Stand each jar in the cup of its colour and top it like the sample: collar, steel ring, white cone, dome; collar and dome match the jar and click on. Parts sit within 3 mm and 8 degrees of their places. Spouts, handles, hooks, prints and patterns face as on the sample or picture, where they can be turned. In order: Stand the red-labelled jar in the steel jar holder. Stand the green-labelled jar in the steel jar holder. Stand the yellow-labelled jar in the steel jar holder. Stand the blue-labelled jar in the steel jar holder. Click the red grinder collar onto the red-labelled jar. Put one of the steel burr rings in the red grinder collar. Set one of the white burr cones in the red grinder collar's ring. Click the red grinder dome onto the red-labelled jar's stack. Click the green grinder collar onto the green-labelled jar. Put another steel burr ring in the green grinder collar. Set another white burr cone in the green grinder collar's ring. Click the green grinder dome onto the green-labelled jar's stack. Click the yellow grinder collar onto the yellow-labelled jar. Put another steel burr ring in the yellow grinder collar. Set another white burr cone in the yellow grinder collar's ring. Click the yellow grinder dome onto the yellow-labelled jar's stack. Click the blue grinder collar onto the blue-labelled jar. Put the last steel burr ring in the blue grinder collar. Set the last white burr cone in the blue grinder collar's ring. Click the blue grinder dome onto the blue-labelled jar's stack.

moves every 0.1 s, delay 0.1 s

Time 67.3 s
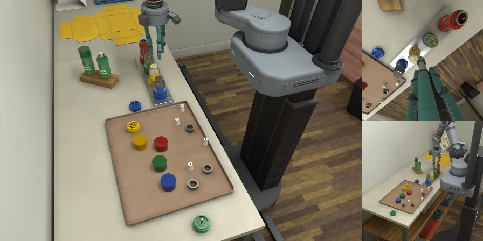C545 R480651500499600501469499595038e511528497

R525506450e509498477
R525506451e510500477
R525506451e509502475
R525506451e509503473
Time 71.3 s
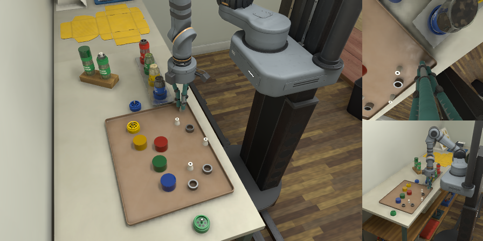C545 R504680454500600500469500595012e507547457

R499476503e515479516
R497465507e526471530
R492459515e531471541
R488458526
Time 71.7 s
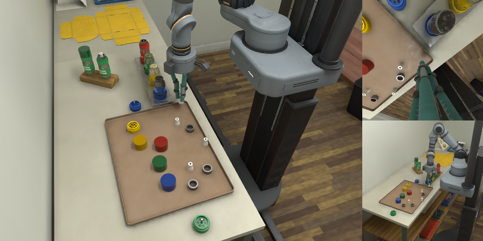C545 R503668456500600500469500595012e513539464

R483463535
R478470542
R476477546
R475482549
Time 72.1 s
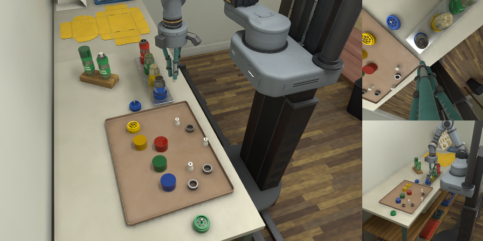C545 R495653471500600499469501595012e522529482

R475486551
R474489551
R474492552
R474493553
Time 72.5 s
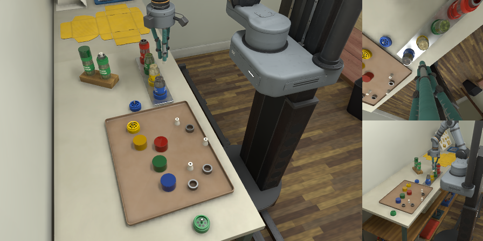C545 R484647492500600499469501595012e522528495

R474494552
R474495551
R474496551
R474496552
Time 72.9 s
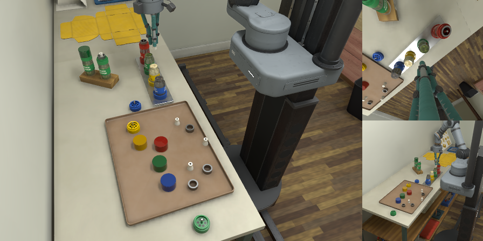C545 R473644514500600499469501595012e517531506

R475499550e486518525
R476502546
R481506537
R487509524
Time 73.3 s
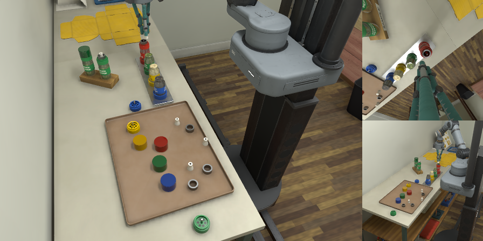C545 R462644536501600499469501595012e509540519

R493508512
R498504504
hold
hold
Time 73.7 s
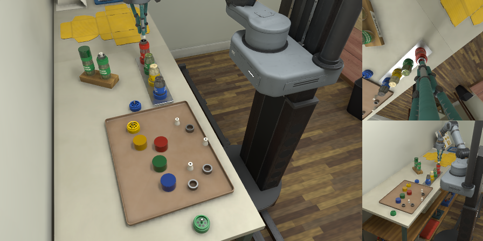C545 R460647539500600500469500595012e507543520

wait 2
R500504499
R499508499
R499511499
R499511499
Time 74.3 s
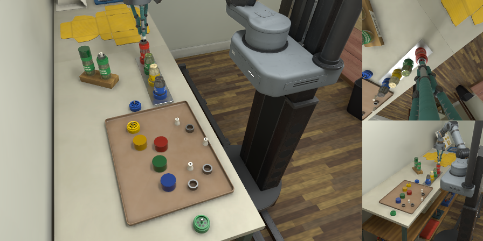C545 R460648539500600500469500595012e506543520

R500511500
R500510500
R500509500
R500507500
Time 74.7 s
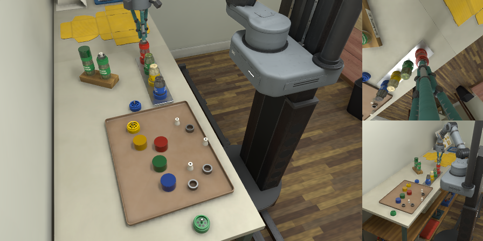C545 R460654539500600500469500595012e504546521

R500504500
hold
hold
R500502500500500500540
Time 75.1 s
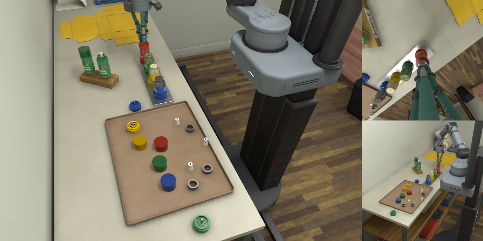C545 R460655539500600500469500595012e504546521

R500502500500500500540
R500501500500500500540
R500500500501500500540
R500500500501500500534
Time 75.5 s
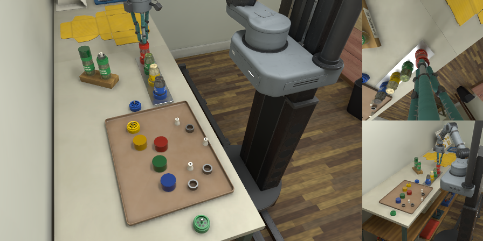C545 R460655539500600500469500595027e504546521

hold
hold
hold
hold
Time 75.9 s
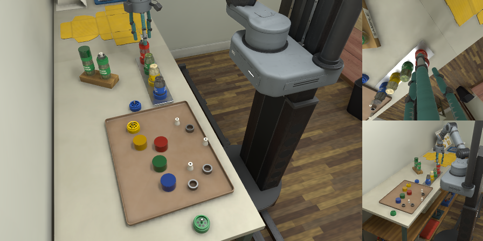C545 R459655539500600501469499595061e504546521

hold
R500494499
R500483498
R502476489
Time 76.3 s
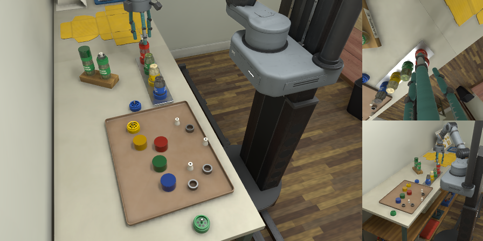C545 R459653539500600500469499595061e504546521

R506475473
R508481459500501499500
R509489450
R510498447
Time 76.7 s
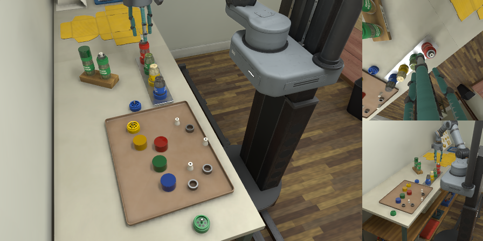C545 R462644526500600501470499595061e509538514

R510503447499501500500e507492475
R510506447e506495476
R510507447499501500500
R510509446
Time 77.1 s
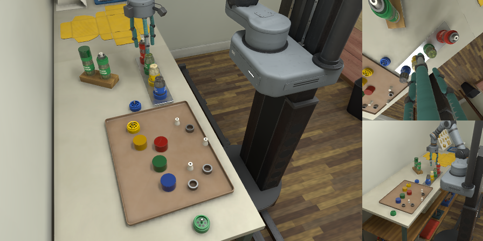C545 R467645503499600501471499596061e512534502

R509510447499501499500
R510510448
R510510448500501500500
R510510447500501500500
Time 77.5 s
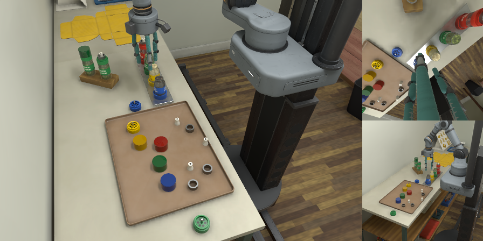C545 R472650477500600501473499596061e510533486

R509510448499501500500
R509510447499501500500
R510510447499501500500
R510510447499501500500e499509468
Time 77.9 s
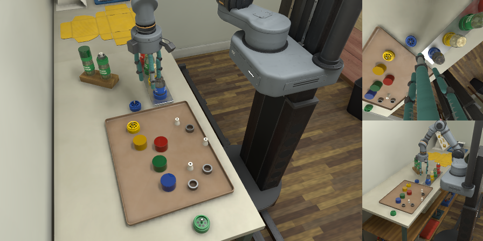C545 R475654457500600501474499597061e509534475

R509510448499501500500
R510511448
R510513448499501500500
R509515448
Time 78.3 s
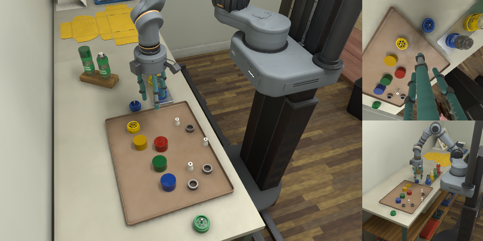C545 R480659434500600501476499597061e507538460

R509516449
R509519452499501500500
R508522458
R505522470
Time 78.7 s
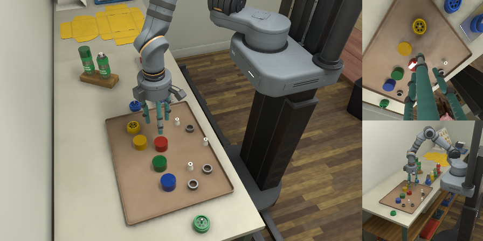C545 R484667413500600501477499597061e506545443

R503519483
R501512494
R500505499
R500501500
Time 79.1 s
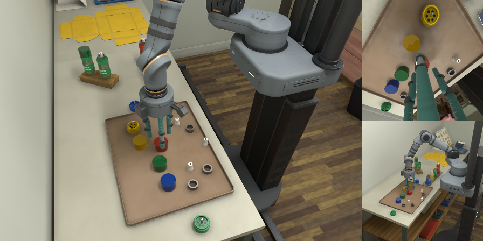C545 R485674406500600500477500597061e505551434

hold
hold
hold
R500504500
R501508499
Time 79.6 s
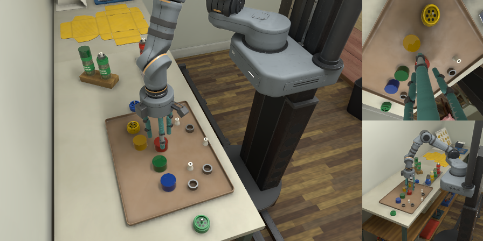C545 R485674406500600500477500597061e505552434

R501511499
R500511499
R500510500
R500508501
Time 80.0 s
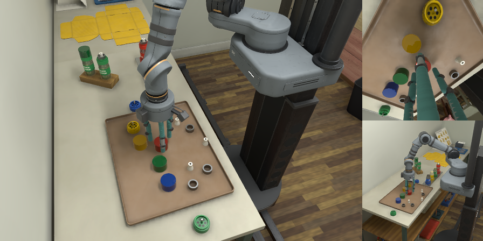C545 R485678406500600500477500597061e504555433

R500504500
hold
hold
R500500500500500500460
R500500500500500500460
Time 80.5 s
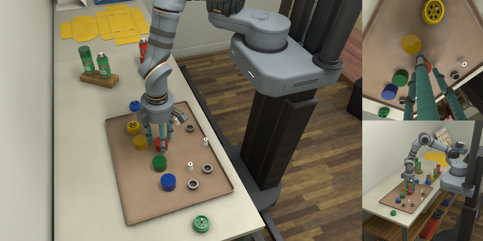C545 R486680406500600500477500597061e503556432

R500500500500500500460
R500500500500500500460
R500500500500500500460
R500500500500500500490
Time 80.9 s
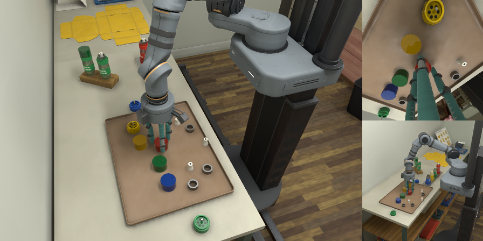C545 R486680406500600500477500597046e503556432

R500499500500500500490
R500492500500500500490
R500483502
R498473510
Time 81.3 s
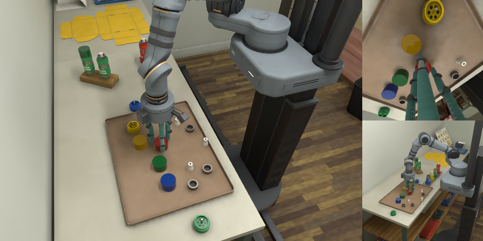C545 R485679406500600500477500597046e504555432

R496467521e507476527
R494468534
R492472544
R491477549
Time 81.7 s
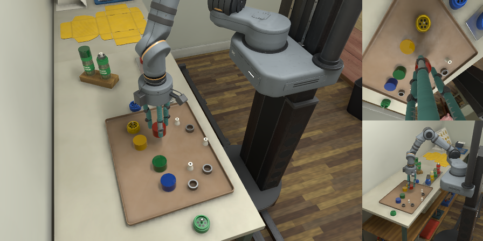C545 R484666415500600499477500597046e507545443

R490481551
R490485553
R490487554
R490488554
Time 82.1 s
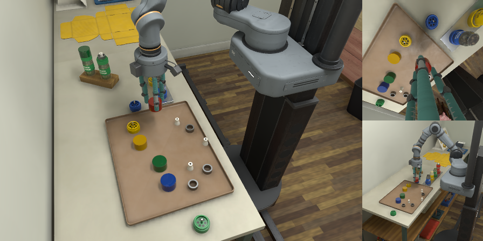C545 R480657436500600499477501597046e508537461

R490488554
R490489554
R490490553
R490490554
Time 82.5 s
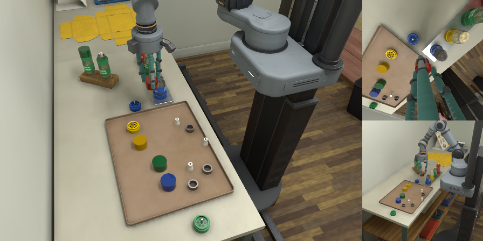C545 R475652460500600499477501597046e510533477

R490490554
R489489554
R489489555e505502531
R490490555
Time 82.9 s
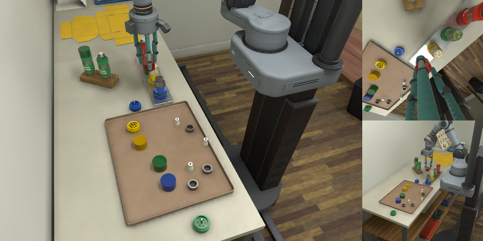C545 R470647483500600499477501597046e511531490

R490490555501501500500
R490491554
R489492553
R489494555
